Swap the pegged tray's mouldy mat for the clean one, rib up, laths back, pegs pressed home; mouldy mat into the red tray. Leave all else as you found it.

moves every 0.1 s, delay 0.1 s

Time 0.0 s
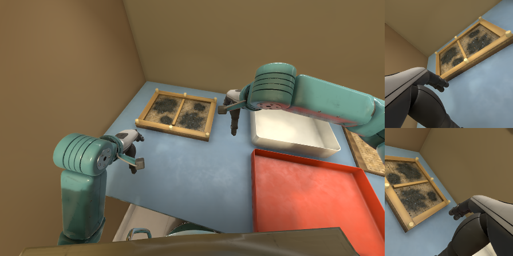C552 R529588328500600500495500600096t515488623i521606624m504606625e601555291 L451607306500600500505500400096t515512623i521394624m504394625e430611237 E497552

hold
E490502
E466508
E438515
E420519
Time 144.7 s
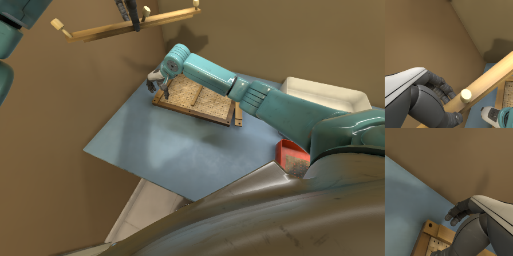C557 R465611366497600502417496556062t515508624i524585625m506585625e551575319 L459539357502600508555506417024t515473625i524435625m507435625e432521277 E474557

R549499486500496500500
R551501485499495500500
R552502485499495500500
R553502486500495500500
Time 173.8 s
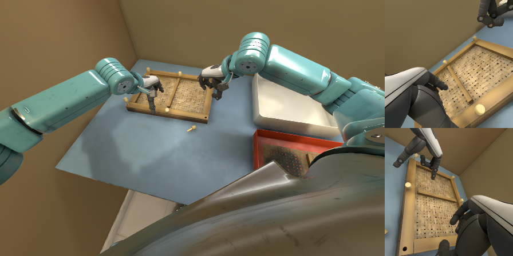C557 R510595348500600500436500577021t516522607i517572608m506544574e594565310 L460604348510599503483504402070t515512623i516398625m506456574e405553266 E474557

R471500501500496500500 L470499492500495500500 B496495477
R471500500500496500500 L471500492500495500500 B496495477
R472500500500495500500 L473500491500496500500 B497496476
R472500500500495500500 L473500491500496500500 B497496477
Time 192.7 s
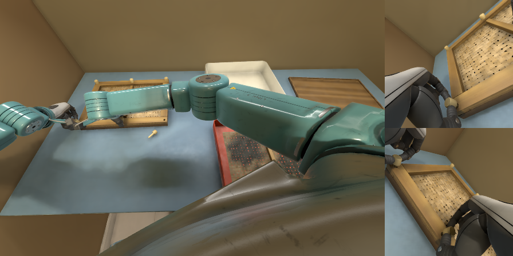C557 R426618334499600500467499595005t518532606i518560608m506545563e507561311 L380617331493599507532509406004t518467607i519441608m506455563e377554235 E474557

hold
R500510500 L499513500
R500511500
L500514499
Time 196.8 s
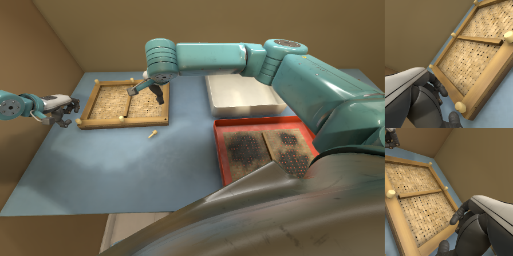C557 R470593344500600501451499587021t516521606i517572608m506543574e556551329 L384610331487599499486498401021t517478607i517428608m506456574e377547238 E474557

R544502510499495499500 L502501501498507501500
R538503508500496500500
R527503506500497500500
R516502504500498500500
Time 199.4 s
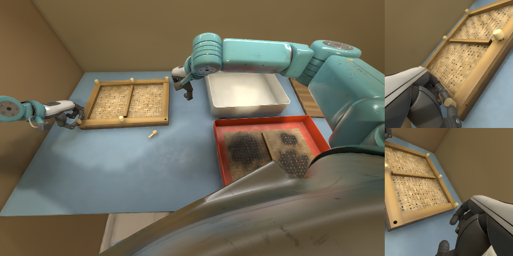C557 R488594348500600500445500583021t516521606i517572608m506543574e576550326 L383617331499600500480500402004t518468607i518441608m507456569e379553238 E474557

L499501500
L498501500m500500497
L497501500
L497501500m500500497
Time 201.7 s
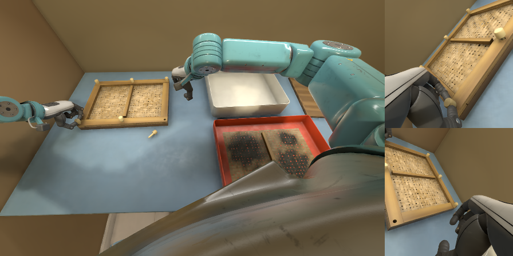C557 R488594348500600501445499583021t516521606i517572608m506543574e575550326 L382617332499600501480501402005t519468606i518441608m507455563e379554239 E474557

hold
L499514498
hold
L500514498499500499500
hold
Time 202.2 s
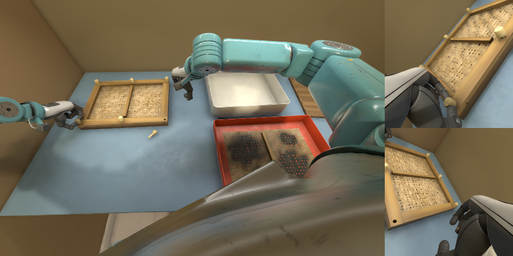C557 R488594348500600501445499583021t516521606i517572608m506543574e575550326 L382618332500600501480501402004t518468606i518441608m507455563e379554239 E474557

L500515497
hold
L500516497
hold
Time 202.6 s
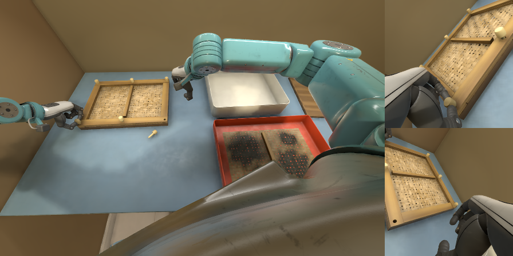C557 R488594348500600501445499583021t516521606i517572608m506543574e575550326 L382618332500600502480502402005t518468606i518441608m507455563e379554239 E474557

L500517497
hold
L501517497
Li503515491
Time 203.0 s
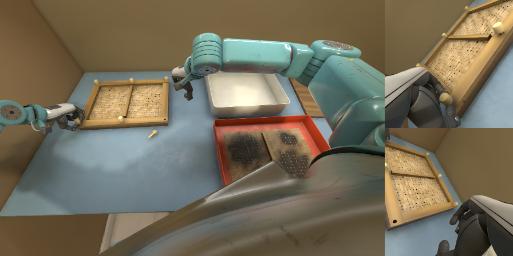C557 R488594348500600500445500583021t516521606i517572608m506543574e576550326 L382620331500600501480501402000t518464605i519446605m507455563e380555238 E474557

hold
L500507499
hold
hold
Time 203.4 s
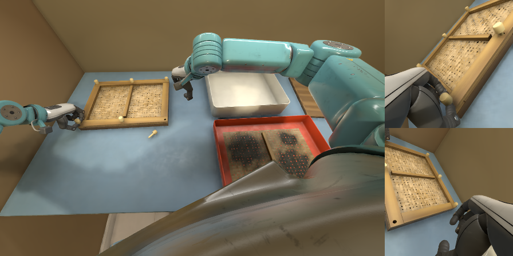C557 R488594348500600501445499583021t516521606i517572608m506543574e576550326 L382621331500600501480501402000t518464605i519446605m507455563e380555239 E474557

R495501500e495498502 L500504499t501492496i502508496
R488502498e489498504 L500501500500500500500t500501500i500501500
R477503495500499500500 L500500500i499499500
R467504492501499500500 Lt500502501i498498500
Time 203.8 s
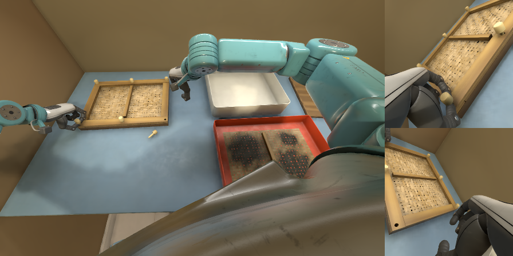C557 R483594347500600500444500583021t516521606i517572608m506543574e571550327 L382620331500600501480501402000t518465605i520446606m507455563e380555238 E474557

R459504490502499501500 Lt500502500i499497500
R454505488 Lt500504501i499497500
R452505488502499501500 L500501500t499510501i498488501m500501504
R452505488502499502500e454504499 Lt498515501i497482501m500501506
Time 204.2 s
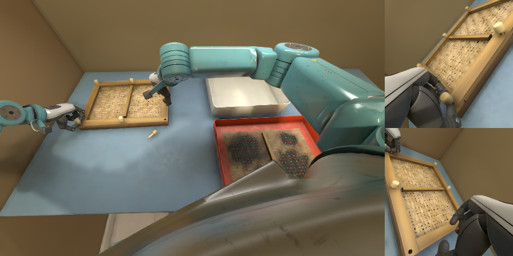C557 R464596342499600503443497582021t516521606i517572608m506543574e552554329 L382620331500600501480501402006t518469605i519440606m507455564e380555238 E474557

R452506488e455502496 Lt498515500m500500506
R452505488502499501500e454503493 L500500500t499512500i498490501m500500506
R452505488502499501500e455503489 L500495500t500501501i499494502m500500505
R453505489502499502500e456502487 L500488500t501497500m500501504
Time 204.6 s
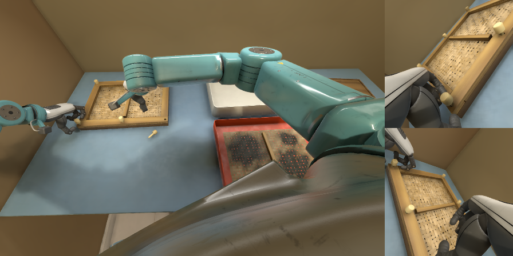C557 R444598337498600505442495582021t516521606i517572608m506543574e532554326 L382619331500600501480501402027t517483606i516424607m507456572e379555238 E474557

R457505490 L500476500501503500500t500496500i500501501
R463505490501499501500 L501467499502506500500i501504500e493485495
R474503493501499501500 L501465498504511499500i501505500e494486494
R484501496 L501470497504514498500t500499500
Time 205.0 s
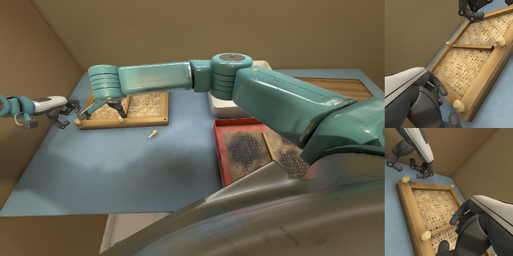C557 R428600333496600506442493581021t516521606i517572608m506543574e518555320 L382607331501600504471504404022t517479606i517427608m507457574e377550236 E474557

R493501499501500501500 L500478498504512498500
R498501500 L501486499503508499500
L501494500502504500500
hold
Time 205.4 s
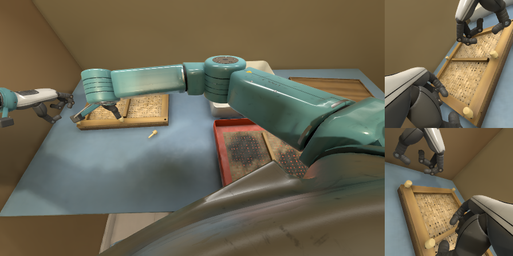C557 R426600333495600507442492581021t516521606i517572608m506543574e516555319 L383601330503600509459509409020t517478606i517428608m507457574e376549235 E474557

L500500500
hold
Li500499500
Lt509494502i499493503m499499506
Lt534478502i500469508m498490531
Lt547459492i505444499m497448551
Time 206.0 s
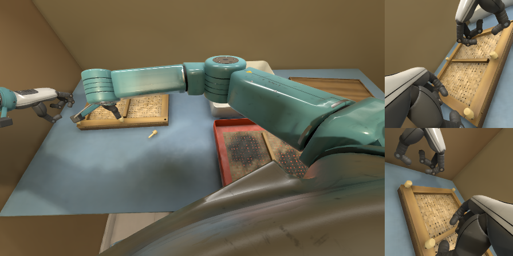C557 R426600333495600507442491581021t516521606i517572608m506543574e516555319 L383600330503600509459509409021t539466610i516407616m505453596e376549235 E474557

Lt539444477i506445489m498404529
Lt512441466i509463482m500407497
Lt493457472i506486490
Lt489478484i504494494
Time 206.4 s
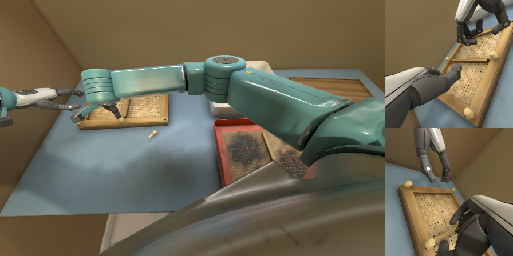C557 R426600333495600507442491581021t516521606i517572608m506543574e516555319 L383600330503600509459509409030t564402576i525360600m504354608e376549235 E474557

Lt493495498i498508508m500499499
Lt496514509i492537525m499535517
Lt488529514i491570528m500585506
Lt476541509i495576515m502593470
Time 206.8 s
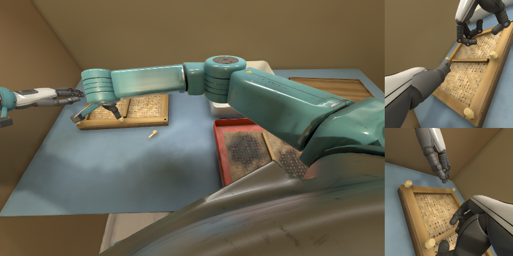C557 R426600333495600507442491581021t516521606i517572608m506543574e516555319 L383600330503600509459509409000t551419587i517410628m504417622e376549235 E474557

Lt468542496i499555501m503562454
Lt476529496i501527496
Lt487516495
Lt494507499i500505499m500501494
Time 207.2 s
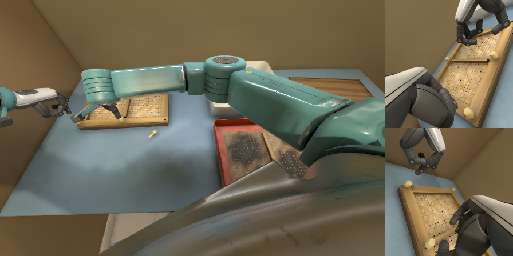C557 R426600333495600507442491581021t516521606i517572608m506543574e516555319 L383601330503600509459509409000t525453583i517449626m506456579e376549235 E474557

Lt497502498i500502500m500500495
Rt513507503i500507503m500500506 Lt497502499i500502499
Rt537525501i500530508m498510531 Lt499501498
Rt548544490i502557498m497553551
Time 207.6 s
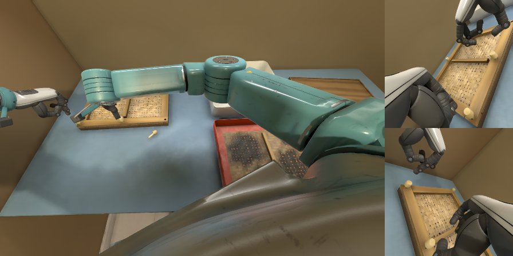C557 R426601333495600507442491581019t532529610i516583613m506543585e516555319 L383601330503600509459509409000t521456581i517452624m506456575e376549235 E474557

Rt536558475i506558487m498597528 Lt500500499
Rt507559466i508535485m500597494
Rt490542472i508514489
Rt492519485i505505495m501512492
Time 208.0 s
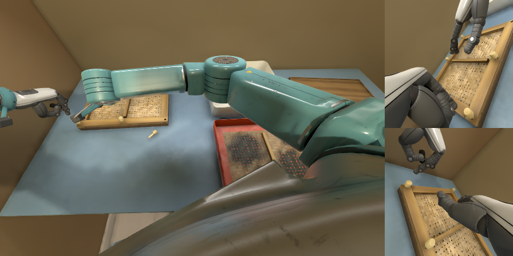C557 R426601333495600507442491581032t566597577i524639601m504649608e516555319 L383601330503600509459509409000t521456580i517452624m506456575e376549235 E474557

Rt493503500i499493507m500492506
Rt496487511i492463525m499456519
Rt487472515i491429528m500413500
Rt477460509i495424515m502410462
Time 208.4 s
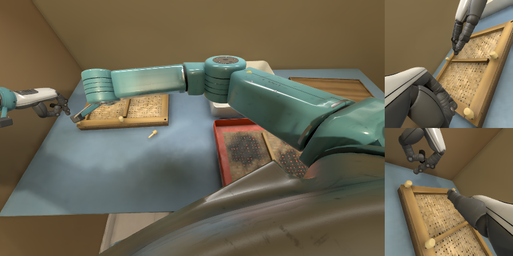C557 R426601333495600507442491581000t555589585i518605624m503599625e516555319 L383601330503600509459509409000t521456580i517452624m506456575e376549235 E474557

Rt468458497i500444501m503445454
Rt476469494i501474496
Rt487484496m501497491
Rt492493496i500496499m500499494
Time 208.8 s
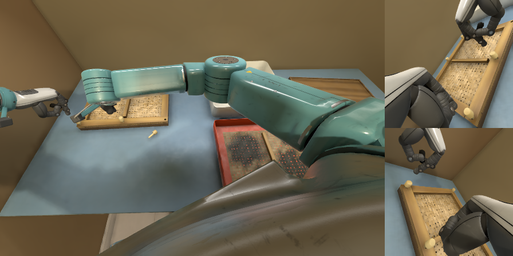C557 R426601333495600507442491581000t526546584i517551625m506544580e516555319 L383601330503600509459509409000t521456580i517452624m506456575e376549235 E474557

R500501500t496498497i500498499m500500495 L500501500
R500504500i500499500 L501505500
R500508500t499500498i500499500 L502511499499500499500
R500511501 L503515499
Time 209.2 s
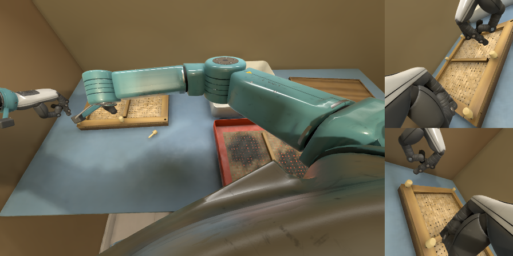C557 R426603333495600507442491581000t521544581i517549625m506544575e516556319 L383604330504600508459509409000t521456580i517452624m506456575e377550235 E474557

R500513501 L503517499
R500513500 L502513500
R501512500 L501508500
R500509500 L500504500
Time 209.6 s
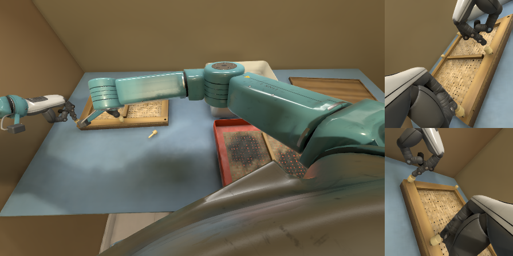C557 R426608333495600507442492581000t521544580i517547624m506544575e516559318 L384608330504600508459509409000t521456580i517452624m506456575e377553235 E474557

R500506501 L499504500
R500504500 L499503500
R500504500 L498503500i499497501
R500503500 L498504499
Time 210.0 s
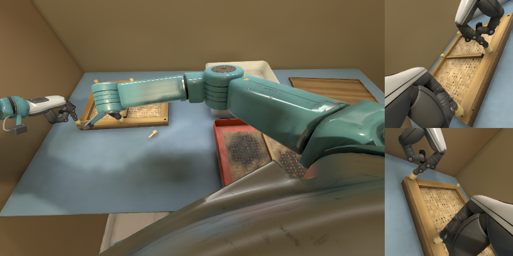C557 R426610333495600507442491581000t521544580i517547624m506544575e516560317 L383609330504600508459509409000t521456580i517451625m506456575e378553235 E474557

R500503499 L498505499
L497505499
R501504499 L497506499
R501505499 L497506499
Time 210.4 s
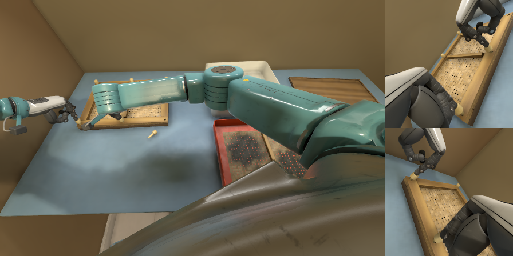C557 R426610333495600508442491581000t521544580i517547624m506544575e516560317 L383609330504600508459509409000t521456580i517449625m506456575e378554236 E474557

R501506500i500501500 L497506499i500501500
L498507499i500502499
R501507500i500502501 L498508499
L498509498i501506498
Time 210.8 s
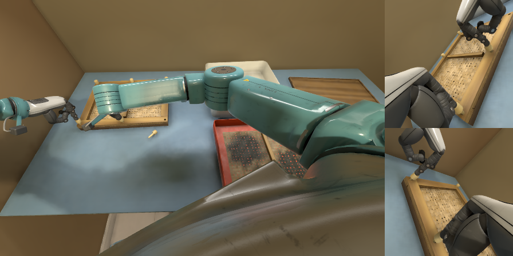C557 R426610333494600508442490581000t521544580i518547624m506544575e516560317 L383610331504600509459510409000t521456580i517448625m506456575e378554236 E474557

R501508499 Li501507498
R501509500 L497510497i501508498
L497510498
R501509500 Li501507497
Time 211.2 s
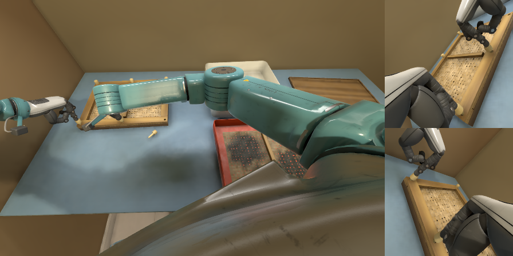C557 R426610333494600508442490581000t521544580i518548625m506544575e516560318 L383610331504599509459510409000t521456580i517454624m506456575e378554236 E474557

Ri499501500
Li501504498
Ri499502500 Li500499500
Ri499503501
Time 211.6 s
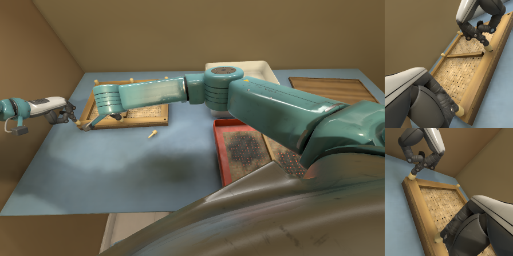C557 R426610333494600508442490581000t521544580i517547624m506544575e516560317 L383610330504600509459510409000t521457581i518457623m506456575e378554236 E474557

Li499497501
hold
Ri499501500 Li499497501
Li499496501
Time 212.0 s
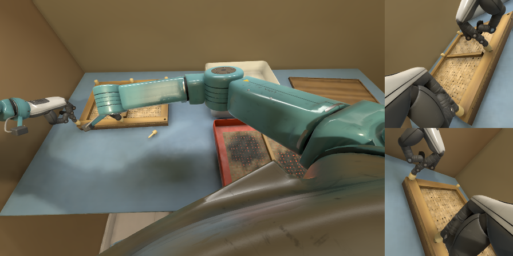C557 R426610333494600508442490581000t521544580i517548625m506544575e516560318 L383610330504600509459510409000t521457581i518457623m506456575e378554236 E474557

R502508500
Ri499502500 L496508500i499495502
R502507499 Li499494502
L496508500
R501507499 L497508500i499497501
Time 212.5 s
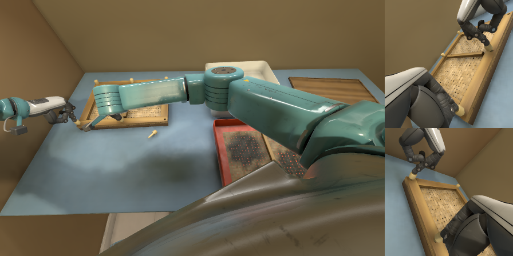C557 R426610333494600508442490581000t521544580i517549625m506544575e516561318 L382610331504600509459510409000t521457580i518456623m506456575e378554236 E474557

R501507499 L497508501i499497501
R502507498 L497508501499501501500
R502508499499500499500 Li499496501
L498509499
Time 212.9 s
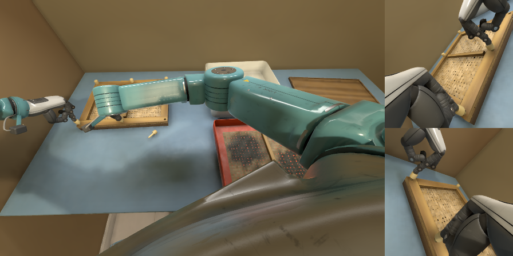C557 R426610332494600508442490581000t521544580i517548625m506544575e517561318 L382610331504600509459510409000t521456580i518456623m506456575e378554237 E474557

R502509500 L498510499i499496501
R502510500i499503501 L498511498i499492502
L499511498
R502511501 L499512498i498492503
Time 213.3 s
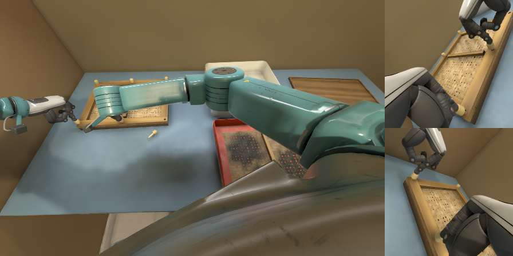C557 R426610332493599508442490581000t521544580i517548624m506544575e517561318 L381610331504600509459510409000t521457580i518454624m506456575e378554237 E474557

R502512501i499503500 L499513498i499494502
hold
Ri499503500 L498514498
Ri499505501
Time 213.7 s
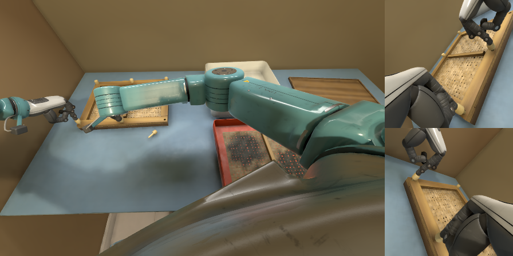C557 R426610332493599508442490580000t521544580i517547624m506544575e517561318 L382610332504599510459510409000t521456580i517451625m506456575e378555237 E474557

hold
Ri499506501 Li499497501
Ri499507501
R502512502i498507502
Ri498508502
L498514497
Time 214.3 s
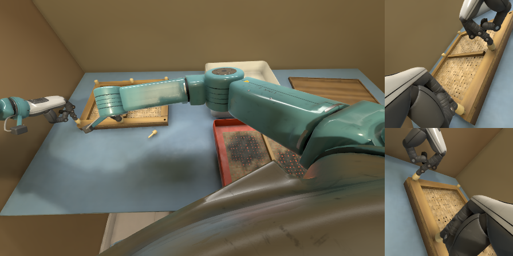C557 R426610332493599508441490580000t521544580i517548624m506544575e517561318 L382610332504599510459511409000t521456580i517451625m506456575e378555238 E474557

R503513503 L498515497i499498501
Ri498508502
R503514504i498509502 L498516497
L498517497i500499500
